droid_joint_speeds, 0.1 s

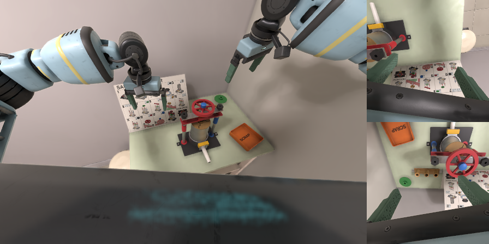R joints 108 35 -80 89 89 -97 21, 520 -186 457, 22 4 -97, -54 84 -9, 110. L joints 103 36 -89 103 -84 93 -113, 435 156 352, 0 0 -100, 0 100 0, 110. Torso joints 520. Base. Camera 84 4 689, 64 3 -77, 5 -100 0

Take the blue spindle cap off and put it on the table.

[0.11, 0.20, -0.42, 0.13, 0.33, 0.10, 0.24, 0.00, -0.03, -0.01, -0.01, -0.01, 0.00, -0.01, -0.01, 0.00, 0.006, 0.000, 0.000, 0.00]
